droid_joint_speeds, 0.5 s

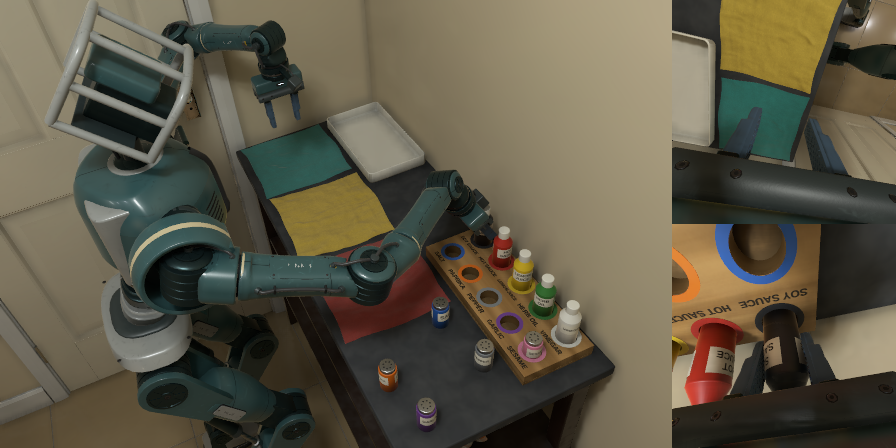R joints 75 20 -80 59 -125 62 -138, 693 -143 867, 52 2 -85, -3 100 0, 38. L joints 107 61 -86 119 -74 102 -30, 373 246 1056, 1 -1 -100, -100 -1 -1, 50. Torso joints 369. Base. Camera 89 -1001 1897, 21 69 -69, 92 -38 -11

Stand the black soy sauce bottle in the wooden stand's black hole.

[-0.02, 0.00, -0.01, -0.02, -0.01, -0.03, 0.00, 0.49, 0.00, 0.00, 0.00, 0.00, 0.00, 0.00, 0.00, 0.54, 0.000, 0.000, 0.000, 0.000]
